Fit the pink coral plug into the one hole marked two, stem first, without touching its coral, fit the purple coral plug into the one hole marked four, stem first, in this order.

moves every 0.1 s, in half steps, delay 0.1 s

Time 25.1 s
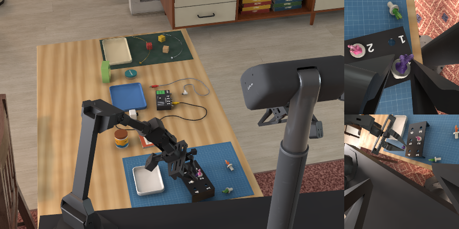C539 R562751539435575512558539572066 L512811543555584497488504401018

hold
hold
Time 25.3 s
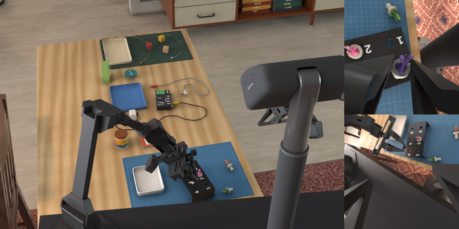C539 R562751539435575512558539572066 L513811542556583497488504401018

L500502502502498498500
L497510505
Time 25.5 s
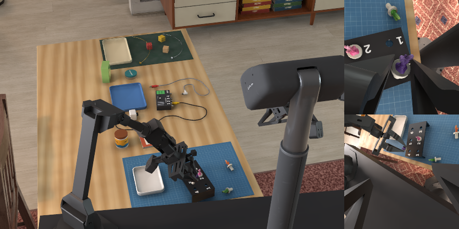C539 R562751539435575512558539572066 L513811542556583497488504401018

L497518505502498498500
L499520504501498496500
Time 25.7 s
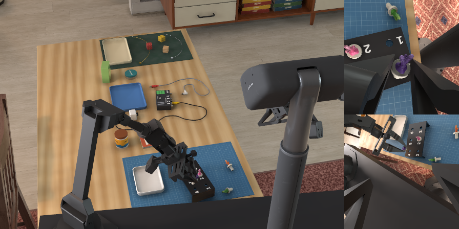C539 R562751539435575512558539572066 L513812542556583497488505401018

L505514505
L511506506503498495500
